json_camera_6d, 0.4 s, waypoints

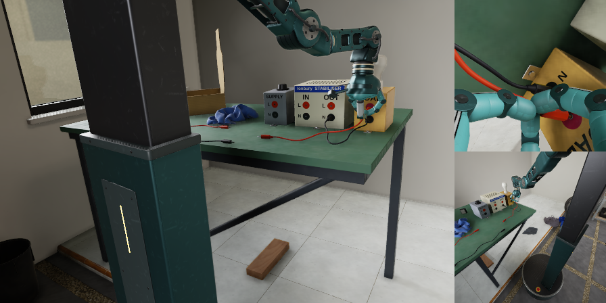R 450 -117 1061, 35 69 63, 47 -71 52, 0, tips 0 -3 132, 8 5 138, -8 5 138. Base. Camera 305, -8 -95 -30
{"arm": {"position": [0.450, -0.117, 1.061], "rotation": [-0.810, -0.116, 0.575, 0.470, -0.714, 0.519], "gripper": 0.000, "thumb": [0.000, -0.003, 0.132], "index": [0.008, 0.005, 0.138], "middle": [-0.008, 0.005, 0.138]}, "base": [0.000, 0.000, 0.000]}

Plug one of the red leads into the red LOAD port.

{"arm": {"position": [0.451, -0.128, 1.061], "rotation": [-0.810, -0.110, 0.576, 0.456, -0.735, 0.501], "gripper": 0.001, "thumb": [0.000, 0.000, 0.129], "index": [-0.012, -0.007, 0.121], "middle": [0.012, -0.007, 0.121]}, "base": [0.000, 0.000, 0.000]}
